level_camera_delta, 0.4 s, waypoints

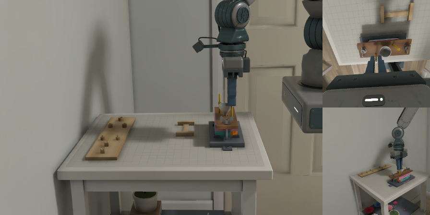R 174 314 1186, -1 100 -1, 8 1 100, 9. Base. Camera 1242, -1 26 96, 100 4 0

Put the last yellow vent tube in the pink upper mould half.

R500497500500500500501 B500500500
